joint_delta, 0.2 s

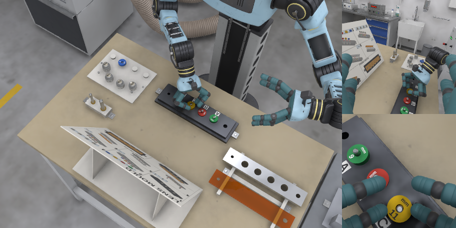R joints 9 9 -47 111 15 -70 87, 408 82 45, 38 52 -77, 81 -59 0, 26, tips 19 -21 109, 19 21 109, -19 22 109, -19 -22 109. L joints -3 36 36 111 -60 91 -137, 405 297 319, 35 -93 -13, -92 -36 14, 112, tips 19 66 131, 19 -66 131, -19 -66 131, -19 66 131. Torso joints 776. Base. Camera 992 407 1201, -39 -29 -87, -60 80 1

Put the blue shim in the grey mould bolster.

R502512514536514470499504t500498500i500502500m500502500r500498500 B500500500
